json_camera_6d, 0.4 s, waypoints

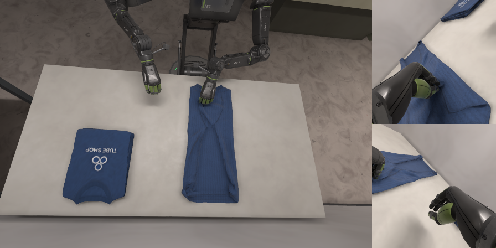R -147 -175 884, -3 50 87, 33 82 -46, 4, tips 15 37 124, 21 56 125, 4 56 125, -12 57 121, -28 59 109. L 90 -136 1015, -14 45 88, 26 -85 47, 0, tips 13 -41 124, 22 -53 126, 4 -46 125, -13 -47 121, -27 -49 109. Base. Camera 1740, 10 -31 -95
{"right": {"position": [-0.147, -0.175, 0.884], "rotation": [0.944, -0.273, 0.183, 0.328, 0.824, -0.461], "gripper": 0.004, "thumb": [0.015, 0.037, 0.124], "index": [0.021, 0.056, 0.125], "middle": [0.004, 0.056, 0.125], "ring": [-0.012, 0.057, 0.121], "little": [-0.028, 0.059, 0.109]}, "left": {"position": [0.090, -0.136, 1.015], "rotation": [-0.957, -0.292, -0.005, 0.255, -0.845, 0.470], "gripper": 0.000, "thumb": [0.013, -0.041, 0.124], "index": [0.022, -0.053, 0.126], "middle": [0.004, -0.046, 0.125], "ring": [-0.013, -0.047, 0.121], "little": [-0.027, -0.049, 0.109]}, "base": [0.000, 0.000, 0.000]}

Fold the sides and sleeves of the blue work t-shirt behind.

{"right": {"position": [-0.147, -0.175, 0.884], "rotation": [0.944, -0.273, 0.183, 0.328, 0.824, -0.462], "gripper": 0.004, "thumb": [0.015, 0.037, 0.124], "index": [0.021, 0.056, 0.125], "middle": [0.004, 0.056, 0.125], "ring": [-0.012, 0.057, 0.121], "little": [-0.028, 0.058, 0.109]}, "left": {"position": [0.090, -0.135, 1.015], "rotation": [-0.957, -0.292, -0.005, 0.255, -0.845, 0.470], "gripper": 0.007, "thumb": [0.015, -0.031, 0.124], "index": [0.022, -0.063, 0.127], "middle": [0.003, -0.063, 0.126], "ring": [-0.013, -0.061, 0.122], "little": [-0.029, -0.065, 0.110]}, "base": [0.000, 0.000, 0.000]}
